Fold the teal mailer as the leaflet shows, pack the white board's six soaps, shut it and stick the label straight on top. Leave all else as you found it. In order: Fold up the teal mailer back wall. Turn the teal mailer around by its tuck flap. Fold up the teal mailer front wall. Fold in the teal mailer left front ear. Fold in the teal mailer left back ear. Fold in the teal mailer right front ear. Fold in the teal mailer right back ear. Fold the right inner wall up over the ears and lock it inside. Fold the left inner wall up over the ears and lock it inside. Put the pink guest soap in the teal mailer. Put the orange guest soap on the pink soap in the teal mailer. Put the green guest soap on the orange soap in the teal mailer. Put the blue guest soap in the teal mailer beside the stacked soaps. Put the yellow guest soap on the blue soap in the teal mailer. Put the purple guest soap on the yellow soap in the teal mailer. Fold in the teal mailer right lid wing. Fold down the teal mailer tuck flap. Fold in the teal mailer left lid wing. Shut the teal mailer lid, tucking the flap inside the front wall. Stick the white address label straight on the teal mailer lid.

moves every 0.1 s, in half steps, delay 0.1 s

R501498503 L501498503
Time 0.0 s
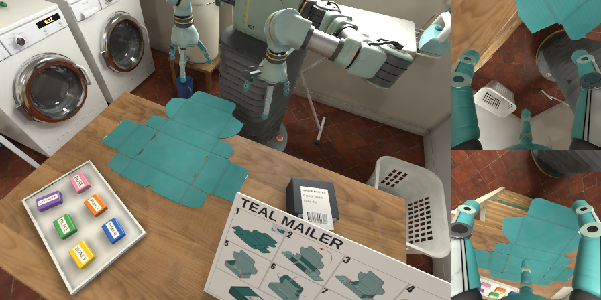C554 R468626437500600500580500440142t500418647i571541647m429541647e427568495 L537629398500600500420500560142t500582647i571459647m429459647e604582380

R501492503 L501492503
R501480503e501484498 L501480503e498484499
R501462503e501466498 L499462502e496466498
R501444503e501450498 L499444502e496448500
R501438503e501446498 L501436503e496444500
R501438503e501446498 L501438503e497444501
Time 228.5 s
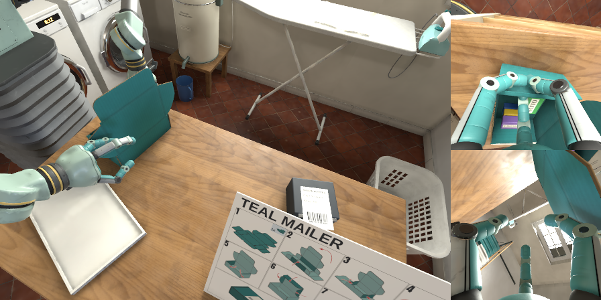C554 R438620333552541575476423559064t500461646i535520646m465520647e337596285 L434648404506599487598496520003t500506645i507499640m490488645e420554472

Lt501477483
Lt501477483
Lt501477483
Lt501477483
Lt502477483m522528478
R499498502 Lt502477483
Lt502477483
R501498503 Lt502477483
Lt502477483
R499498502 Lt502477483
Lt502477483
Lt502477483
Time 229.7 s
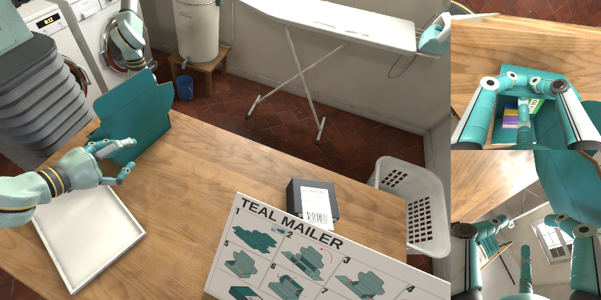C554 R438620333552541575476423559064t500461646i535520646m465520647e337595285 L434648404506599487598496520003t500506645i507499640m490488645e420554472

R503498499 L498502504t501488492i490504494m513515490
R509496491498498499500 L498498504t500499500i499500500m501500500
R516496486498496499500 L498494504t500501500i501499500m499499500
R520494481 Lt500502500i502498500m498499500
R516494486498496499500 L499494502t500503499i503498500m497500499
L497492501t500511500i509494503m493499500
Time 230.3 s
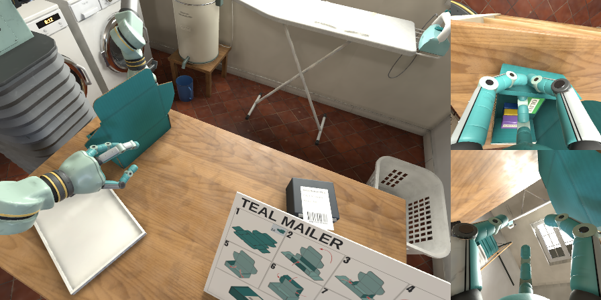C554 R441620329550541576474423559064t500461646i535520646m465520647e341594287 L434648404506599487598497520008t500509646i509498640m488486646e420553472

R506496492 L497472501t500517501i518487505m486496500
R513496482499498497500 L497438501t500515501i516488505m486497501
R518494477499496497500 L491414496496508498500t500509501i509492504m491499501
R513494486 L478414485491522496500i502498502m498502501e483454516
L457426470485536495500t500502500i499500501m502502500e486464515
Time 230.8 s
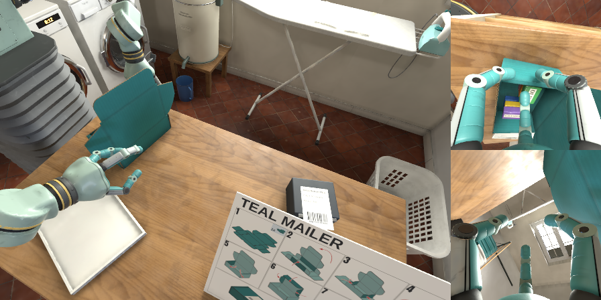C554 R444619326549541577472424558064t500461646i535520646m465520647e346593290 L433637403507599486598496517042t500527646i525486646m473484647e418546475

L436438453479546492500
L418448435477550493500m502501500
L405464425477552493500
L402480419477552493500
L400498418477552493500
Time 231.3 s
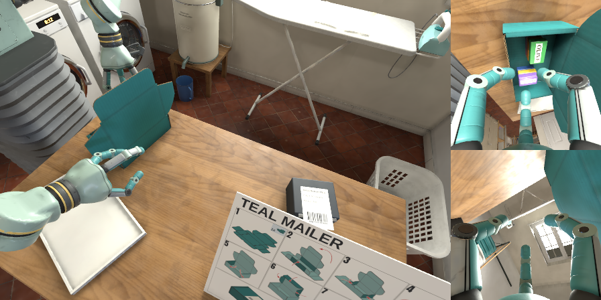C554 R445619325549541577472424559064t500461646i535520646m465520647e346593290 L418625391504595469598491483040t500528646i524486646m476486647e417543474

L404516424477552493500e516530450
L413532433476550495500e517540452
L429542450478546496500e518550464
L450546466479540497500
L469536482486528497500
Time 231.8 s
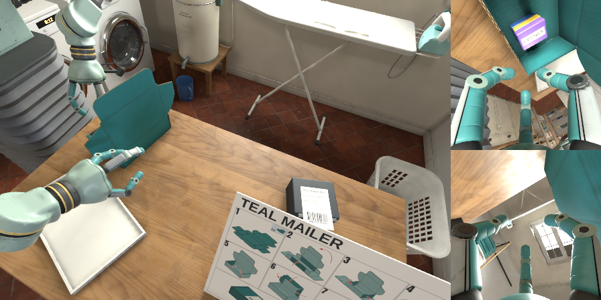C554 R445619325549541577472424558064t500461646i535520646m465520647e346593290 L398631375493588454585481450040t500528646i524486646m476486647e420551464

L485520495
L493506501
hold
hold
hold
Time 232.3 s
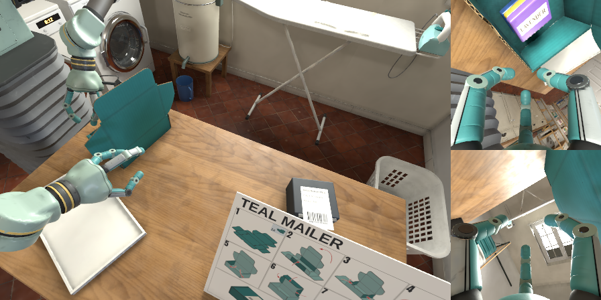C554 R445619325549541577472424559064t500461646i535520646m465520647e346593290 L396635373489586450580478444040t500528646i524486646m476486647e421554464

hold
hold
L499500502
hold
hold
L498498504
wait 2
L504528500
L511558496
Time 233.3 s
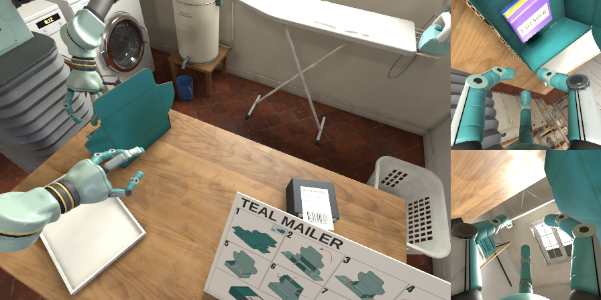C554 R445619325549541577472424559064t500461646i535520646m465520647e346593290 L396635373489586450580478444040t500528646i524486646m476486647e421555464

L512574495
L509564495e508550484
L505538498
L502518501
hold
